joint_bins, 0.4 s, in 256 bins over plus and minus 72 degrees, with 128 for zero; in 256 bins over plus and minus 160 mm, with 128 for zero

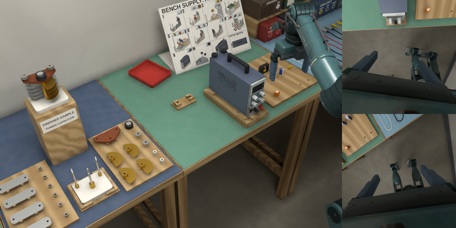R joints 110 6 -70 76 -74 115 -102, 416 16 293, 0 0 -100, 0 -100 0, 110. L joints 5 118 13 99 121 -102 14, 343 445 273, 0 0 -100, 0 -100 0, 110. Torso joints 355. Base. Camera -481 1100 1001, 71 -21 -67, -32 -95 -4

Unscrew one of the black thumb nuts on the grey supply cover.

128 128 128 128 128 128 128 255 128 128 128 128 128 128 128 255 128 133 147 130
